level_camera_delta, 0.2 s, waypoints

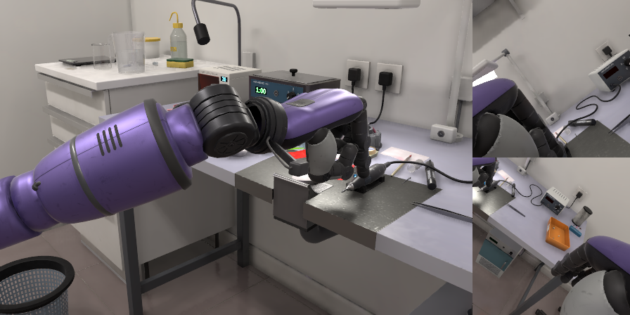R 191 168 210, 0 100 0, 76 0 65, 168, tips 26 -18 216, 37 182 218, 7 183 219, -22 184 213, -49 181 180. L 236 309 809, 50 78 37, -62 62 -47, 0, tips 37 -77 140, 30 -84 218, 10 -76 130, -18 -70 116, -39 -68 104. Camera 352, 0 33 94, 100 1 0

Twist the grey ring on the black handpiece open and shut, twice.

R500501502500500500500 L491514512499500503500t500500500i500500500m500500500r500500500l500500500
